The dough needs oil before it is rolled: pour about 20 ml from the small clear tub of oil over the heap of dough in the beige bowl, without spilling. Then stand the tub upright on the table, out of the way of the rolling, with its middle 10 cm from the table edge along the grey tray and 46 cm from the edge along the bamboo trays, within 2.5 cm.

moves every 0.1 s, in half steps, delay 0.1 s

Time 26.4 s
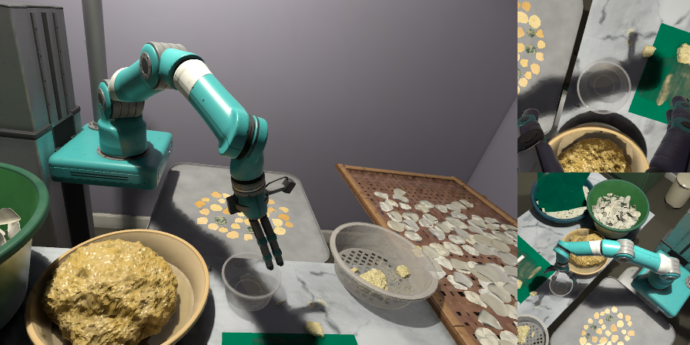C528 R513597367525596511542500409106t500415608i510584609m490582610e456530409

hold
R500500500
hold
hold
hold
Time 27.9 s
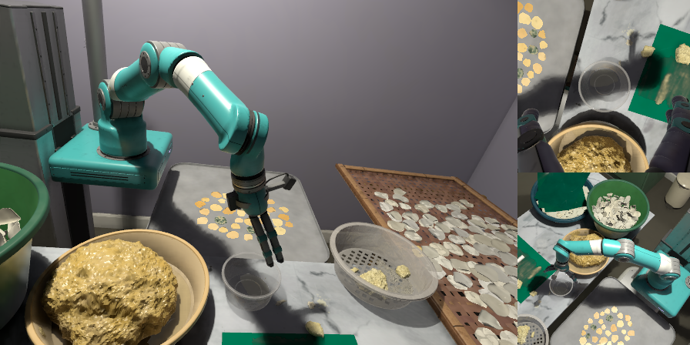C528 R513596367525596511542500409106t500415608i510584609m490582610e456530409

done
